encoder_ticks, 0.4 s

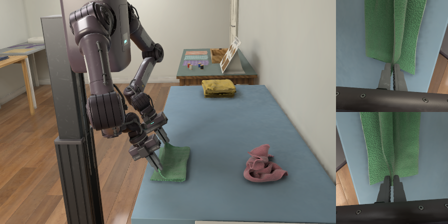R joints 22 45 -113 114 57 -62 -35, 244 -131 829, 49 -1 -87, 87 -2 49, 5. L joints 31 43 -120 114 51 -65 -27, 253 117 829, 49 -1 -87, -87 2 -49, 5. Torso joints 871. Base. Camera 378 -1250 1446, -8 94 -33, 100 7 -4
2297,2565,765,3348,2695,1338,1648,5,2396,2538,683,3342,2629,1309,1741,5,871,0,0,2048

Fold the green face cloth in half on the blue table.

2280,2508,709,3270,2827,1393,1598,6,2366,2482,633,3266,2785,1358,1665,7,871,0,0,2048
